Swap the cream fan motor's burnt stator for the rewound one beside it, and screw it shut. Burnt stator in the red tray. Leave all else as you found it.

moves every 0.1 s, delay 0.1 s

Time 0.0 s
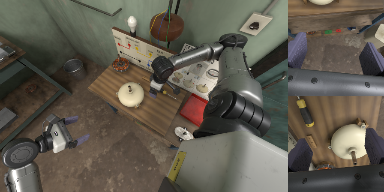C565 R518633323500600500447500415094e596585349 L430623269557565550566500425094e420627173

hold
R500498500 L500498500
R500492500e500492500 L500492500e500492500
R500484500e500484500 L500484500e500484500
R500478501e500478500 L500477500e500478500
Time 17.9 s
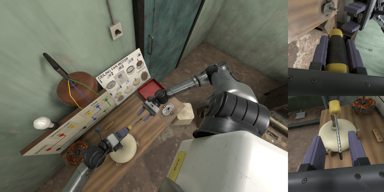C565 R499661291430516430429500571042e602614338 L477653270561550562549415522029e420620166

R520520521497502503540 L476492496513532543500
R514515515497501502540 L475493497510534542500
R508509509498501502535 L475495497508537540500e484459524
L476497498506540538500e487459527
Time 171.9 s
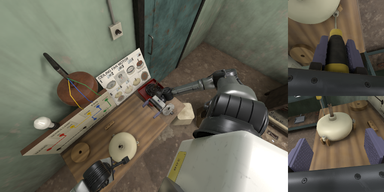C565 R509669301428509432431500573092e609617330 L460667226500600499515499401029e409599165

L501503501500561500500
L501503501500561500500
L501503500500561500500
L501503500501561500500e497474523
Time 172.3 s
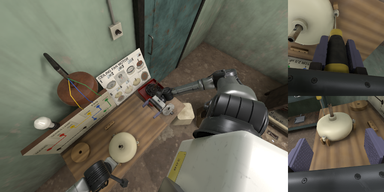C564 R508670301427509433432500574092e609619329 L458669226500600500433500426029e404591174

L501503500500560500500
L501502500500557500500
L501498500500537500500
L501495500500511500500e499500496
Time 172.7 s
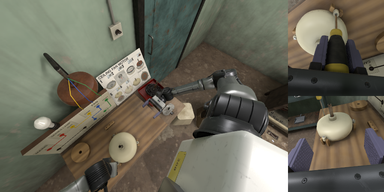C564 R508670301427509433432500574092e609619329 L458669226500600500400500502029e403580184

L500494500500479500500e499518479
L499497499500454500500e500526473
L499500499500443500500
L499501500501441500500
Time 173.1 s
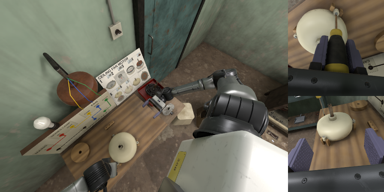C565 R509669301428509432431500573092e609617330 L460666226500600500402500479029e406583177

R500500500 L499500499500441500500
L500500499500440500500e505522483
L500500499500440500500
L500500500500441500500
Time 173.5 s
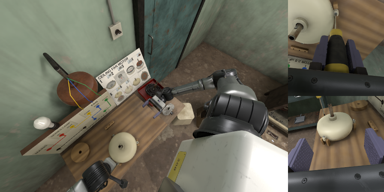C565 R509669301428509432431500573092e609617330 L460666226500600500452500412029e407593169

L500500499500441500500
L500500499500440501500
L501500499500440500500e509520488
L501500500500440500500
